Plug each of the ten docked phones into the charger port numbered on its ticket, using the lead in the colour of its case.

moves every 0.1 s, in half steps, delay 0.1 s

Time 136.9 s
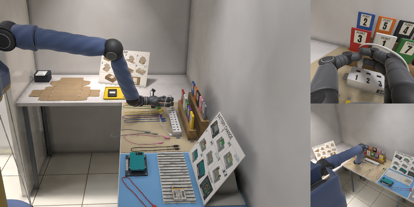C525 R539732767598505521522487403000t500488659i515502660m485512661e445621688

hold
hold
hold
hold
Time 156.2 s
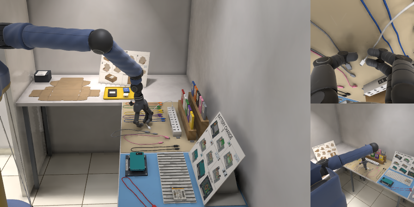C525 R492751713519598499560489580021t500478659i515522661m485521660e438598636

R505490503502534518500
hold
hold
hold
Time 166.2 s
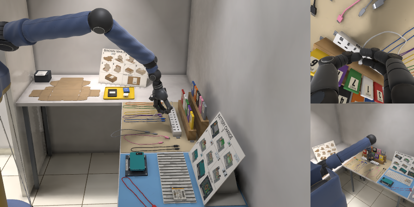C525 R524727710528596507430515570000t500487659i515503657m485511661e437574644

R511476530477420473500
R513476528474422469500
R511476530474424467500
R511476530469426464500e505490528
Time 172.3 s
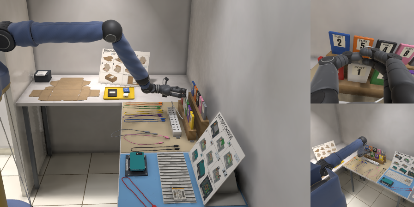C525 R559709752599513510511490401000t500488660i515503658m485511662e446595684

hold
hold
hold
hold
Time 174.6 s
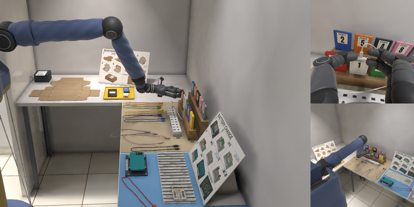C525 R549709751598514510512489401021t500477659i515521660m485521660e445589682

R445484493504502549500e487424487
R445486493507506556500e484430475
R443484493518516564500
R442486491524524572500
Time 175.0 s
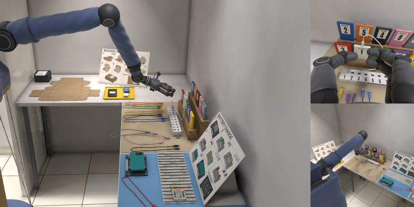C525 R537708750589545510513497401021t500477659i515521660m485521660e442571678

R442490491532538574500
R444496491541556574500
R451510491544574570500
R466524488539586560500
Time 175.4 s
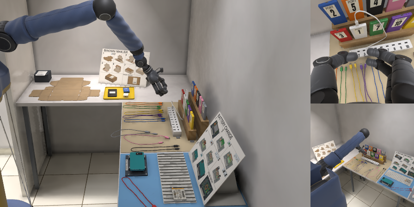C525 R524708748557582506481520404021t500478659i515521660m485521660e439563668

R476536485535594551500
R480538486531600542500
R485536487523604534500
R485534489517606529500e517572520
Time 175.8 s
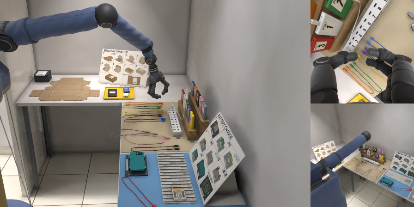C525 R518714745528596503424524439021t500478659i515520660m485521660e441573666

R487536491514606523500e515570521
R494534493511606518500e514568525
R497534495507604513500
R497534497505600511500
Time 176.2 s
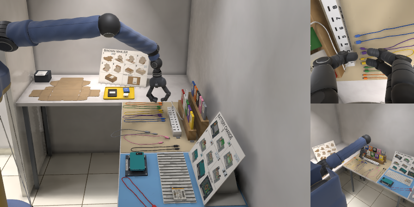C525 R515724743508600501404508526021t500478659i515520660m485521660e444585668

R497534497502598510500
R498534499501598506500
R498534499501596504500
R497538497500596502500
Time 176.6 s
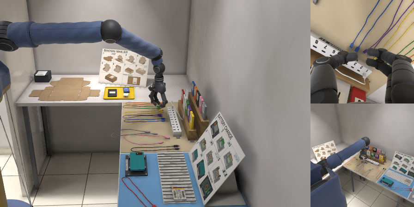C525 R515732743502600500440501580021t500478659i515520660m485521660e445593672

R497542497500594502500
R498550499500566500500
R496562499500528500500
R497546497
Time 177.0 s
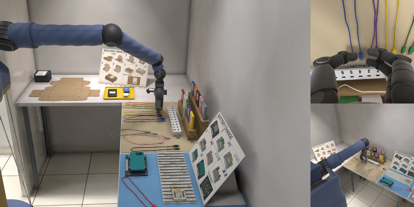C525 R515743743500600499509501600021t500478659i515520660m485521660e446599677

R497518497
hold
hold
Rt500502500i500499500m500498500
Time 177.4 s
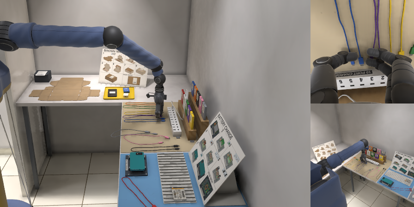C525 R515750743500600499512501599021t500478659i515520660m485521660e446601679

R505504497504494499500t500502499m500499499
R517516492506488499500t500501500m500499500
R514520490506490499500t500501499i500498499m500499499
R505518497t500504498i500497499m500497499
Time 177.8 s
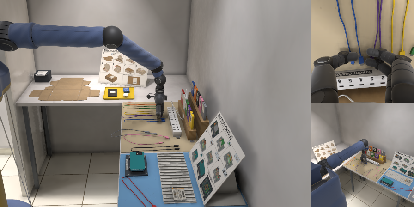C525 R517751742500600501507499600018t500479658i515520660m485520660e446602680

R498514499t500501500i500499500m500500501
R496512499t500499501i500501501m500500501
R498506499
hold
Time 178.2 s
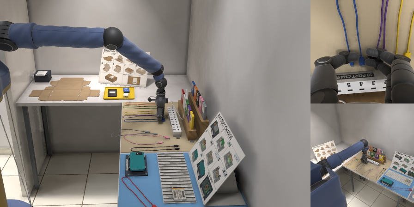C525 R518755742501600503506497600015t500481658i515518660m485518659e446603681

Rm500502501
hold
Rm500502502
hold
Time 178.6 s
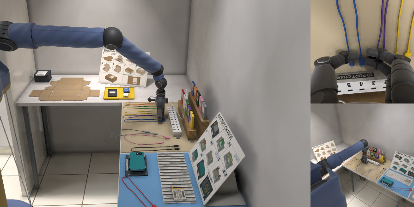C525 R518755742501600503506497600016t500480658i515518660m485518659e446604681

Rt500501501i500499501m500501502
R496500499t500505500i500496500m500497501
Ri500495500m500496501
R498500499t500504500i500495500m500496501
R496498499t500503500i500496500m500496501
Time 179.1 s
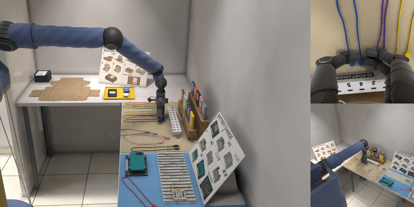C525 R518755742501600503506497600009t500484658i515515660m485515659e446603681

Rt500498500i500496500m500501500
R496498499t500498500i500495500
Ri500495500
Ri500495500
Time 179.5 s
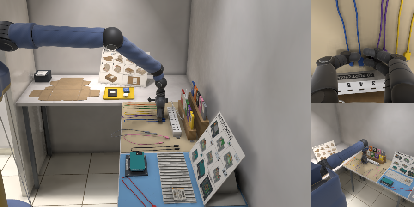C525 R518755742501600503506497600006t500484658i515510660m485514659e446603681

Ri500495500m500501501
Rt500501500i500501500
Rt500504499i500499499m500498500
R498498499t500506497i500498498m500496498
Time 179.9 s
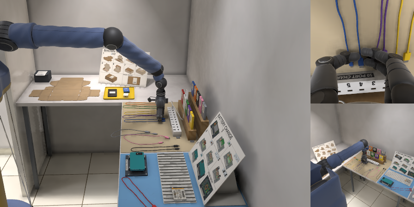C525 R518755742501600503506497600005t500483659i515505660m485515660e446603681

Rt500506497i500496498m500496498
R497498497t500502499i500499499m500498499
Rt500503499i500499500m500498500
Ri500498500m500497500
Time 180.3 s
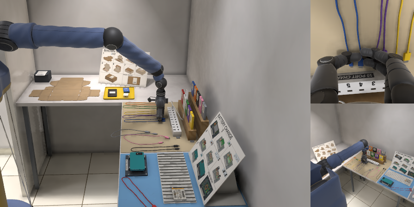C525 R518755742501600503506497600000t500487657i515504659m485513659e446603681

R498498499m500497499
Rt500504498i500497499m500496499
Rt500505497m500495498
Ri500497498
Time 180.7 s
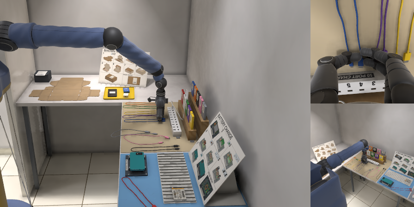C525 R518755742501600503506497600000t500487658i515504659m485513659e446603681

hold
hold
hold
R498488499
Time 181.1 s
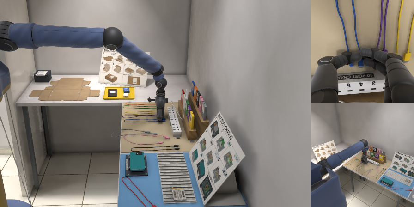C525 R518755742501600503506497600000t500487658i515503659m485513659e446603681

R498478499t500506497i500497498m500494498
R498464499500498500500t500504498i500498499m500496499
R497456497500492498500t500503499i500499500m500497499
R497458497501470494500
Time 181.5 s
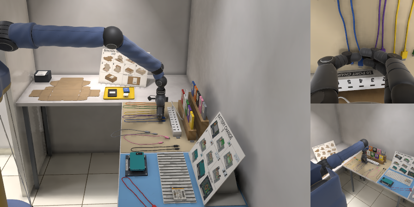C525 R518752742501600503505497600000t500487658i515503658m485513659e446601679

R498468499500444490500m500497499
R496476499499432488500
R498478499497430486500t500504498i500498499m500496499
R498480499496432484500t500505497i500497498
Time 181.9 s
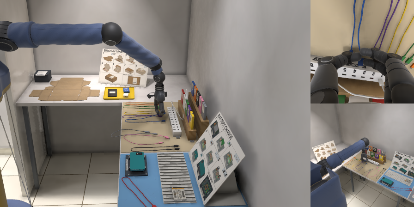C525 R518745742506600504470498595000t500487659i515503659m485513660e445595674

R498480500496432484500t500506497m500495498
R496480499494432483500t500507496i500496498m500494498
R496480499491432482500e498488492
R498480500491434480500m500493497
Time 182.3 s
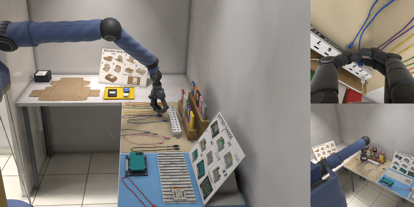C525 R518742742516599505426508567000t500487659i515503659m485513660e445589671

R499482502489434478500t500508496i500495498
R499482502486436477500
R499482504484436475500t500508495
R499484504481436474500
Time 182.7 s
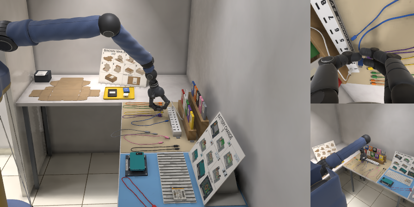C525 R518738743528596508406526522000t500488659i515502660m485513660e444583669

R499484504481438472500
R501486506478440470500
R502488508476442469500
R502490510474444467500e503508512
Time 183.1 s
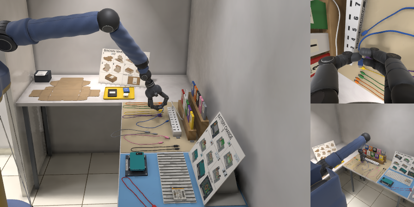C525 R519735745543590510415544473000t500488659i515502660m485513660e443578669

R502490510471446466500
R504490509468448462500
R504490509468452460500
R503492512465456459500
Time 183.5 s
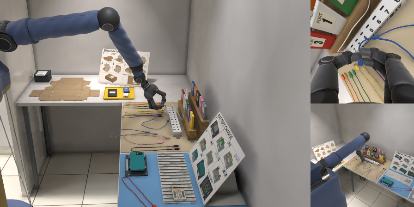C525 R521733748560579513448551432000t500488659i515502660m485513660e443577672

R503492512463458458500
R505494513462462454500
R507494513461466450500
R508494515461470448500
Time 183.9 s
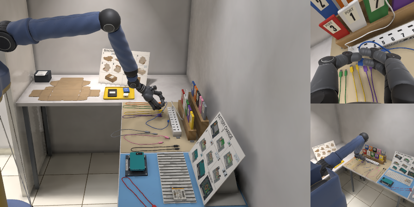C525 R523732751578561516489539409000t500488659i515501659m485513660e444580677

R512494516463476447500
R513498511468484452500
R513500509473490457500
R514500507478492460500
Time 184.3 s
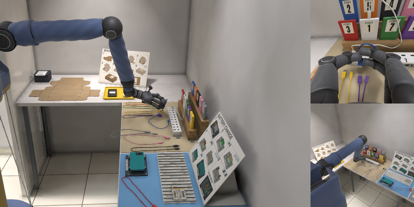C525 R526731754592534519516511402000t500488659i515501659m485513660e445592683

R529504509480494462500
R551508508483496465500
R559510504490498478500
R554508503497498488500
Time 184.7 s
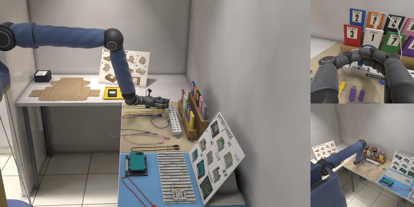C525 R533732757598512519520490403000t500488659i515499658m485513660e446609687

R533502502
R510500500
hold
R498494500500498500500t500505497i500501500m500495498
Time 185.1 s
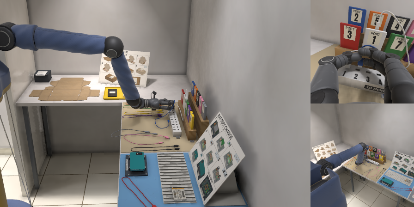C525 R541733758598507519520487403000t500488659i515499658m485513660e445617686

Rt500504498m500496499
hold
Rt500504497
hold
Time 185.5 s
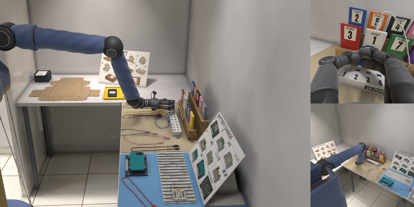C525 R541733758598507520520487403000t500488660i515500658m485512660e445617686

R498498499
R496502499504502501500
R494504499509504502500
R494506499510504500500
